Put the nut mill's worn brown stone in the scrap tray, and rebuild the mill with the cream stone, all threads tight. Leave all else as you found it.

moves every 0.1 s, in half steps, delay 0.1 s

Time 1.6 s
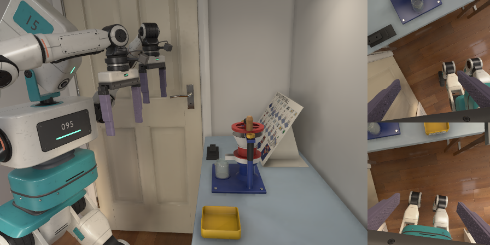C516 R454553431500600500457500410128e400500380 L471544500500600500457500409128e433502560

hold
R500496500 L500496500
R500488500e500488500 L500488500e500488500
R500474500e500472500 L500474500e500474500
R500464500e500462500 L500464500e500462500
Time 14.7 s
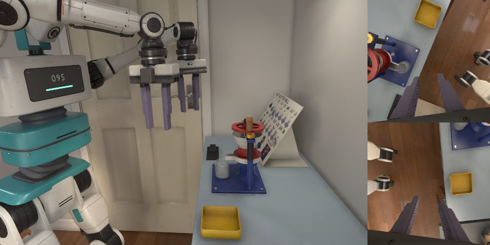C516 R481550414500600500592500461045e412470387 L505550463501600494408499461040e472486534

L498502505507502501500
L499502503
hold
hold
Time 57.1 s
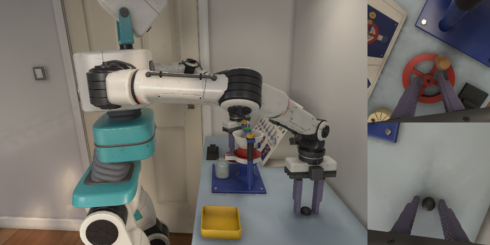C516 R589623411500600500600500498044e530521379 L559621521500600500412500452040e508518564

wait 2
R500480500 L500478500500504500500
R498456501 L500452500500514500504
R497430503500498500500 L499426498500540500500e489456511
R494414507 L500410496500566500500
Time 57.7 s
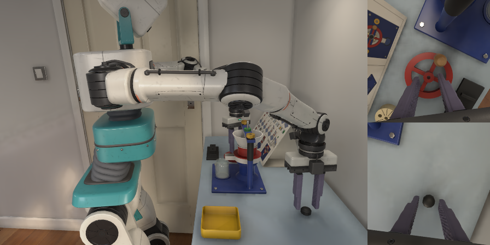C516 R588617411500600500600500498044e530518377 L559614521500600500408500460040e507516565

R490404513500496500500 L501402491500584500500
R483404520500494500500 L501404487500594500500
R473408529500494500500 L501408482500600500500e495460498
R468412537501494502500 L502414480500602500500
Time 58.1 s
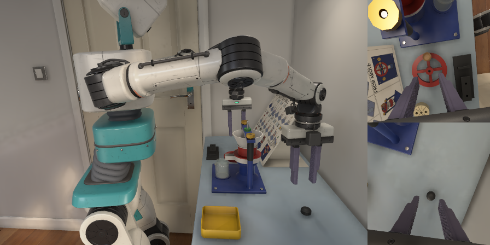C516 R585596415501600500600499501044e528506373 L559593519500600500403501524044e505506567

R462418544501494502500 L502420475503602501500
R457424551501492502500 L503424471503600501500
R450430556498492501500 L504426464500600500500e508474479
R448438561498494501500 L504428457498600501500e511470474
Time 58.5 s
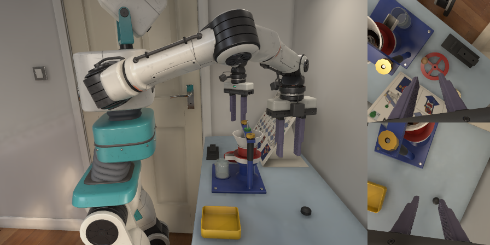C516 R577578425501600500600499507044e525495372 L560575513500600501447500585044e505500565

R443446565501494502500 L505434446500600500500e519476464
R442454568501494502500 L506444437500596500500e524482455
R442468568501494502500 L505466435500580500500
R443484565e497474534 L505490439500562500500
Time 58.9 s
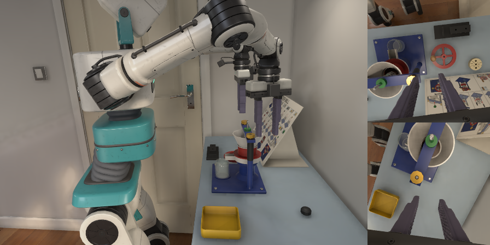C516 R564567439500600500599500511044e524486377 L561562501500600500517500598044e509494557

R458502550500496500500e499484529 L504520453500550500500
R474518531 L503544466500540500500
R489530515 L504552483500526500500
R497532503 L502546495500512500500
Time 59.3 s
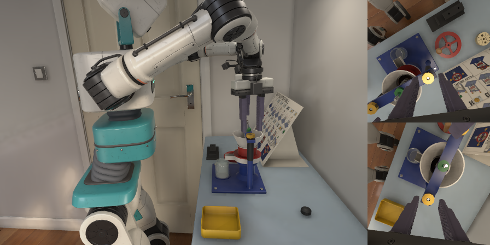C516 R556568449501600500599500514044e524483383 L561567491500600501551499586044e514497550

R500524500 L500532500
R500514500502500499460 L500516500497500499460
R500506500500500500460 L500506500497500499460
R500502500500500500460 L498502501500500500460
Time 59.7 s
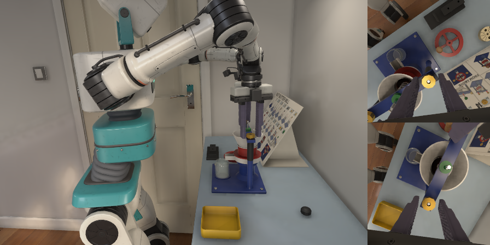C516 R556573449500600500599500514044e525485384 L562573491500600500553500585044e515501550

R500500500
R502500499500500500466 L500498500500500500468
hold
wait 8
R500498500500454500500 L500496500500454500500e500488496
